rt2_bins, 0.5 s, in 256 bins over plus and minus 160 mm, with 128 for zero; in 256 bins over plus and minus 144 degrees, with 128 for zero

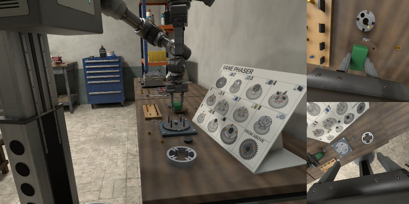R 456 10 339, 0 0 -100, 0 -100 0, 110. L 421 369 48, 0 0 -100, 95 30 0, 39. Base. Camera 493 -628 352, -19 94 -27, 98 19 -3

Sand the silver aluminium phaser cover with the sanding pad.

0 128 128 128 128 128 128 0 141 124 128 128 128 128 190 128 128 128
